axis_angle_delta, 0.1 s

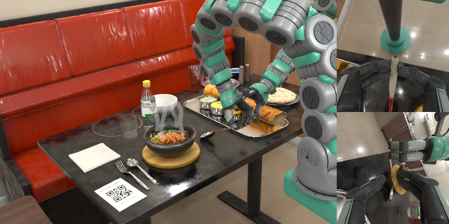R 502 120 125, -22 91 -36, 32 41 85, 30, tips 0 -24 145, 12 23 147, -12 23 147. L 424 181 116, -41 -22 -89, -28 95 -11, 11, tips 0 17 129, 12 -12 131, -12 -12 131. Camera -463 977 711, 80 -44 -41, -51 -86 -7

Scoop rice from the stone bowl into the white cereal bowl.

right position: -0.6 2.4 -1.3; rotation: -0.43 -0.26 -0.86 0.3; gripper: 3.1; thumb: 0.0 0.0 0.0; index: 0.0 0.0 0.0; middle: 0.0 0.0 0.0
left position: 0.0 0.0 0.0; rotation: 0.99 0.06 -0.11 0.3; gripper: 0.0; thumb: 0.0 -0.4 -0.2; index: 0.0 0.3 -0.2; middle: 0.0 0.3 -0.2
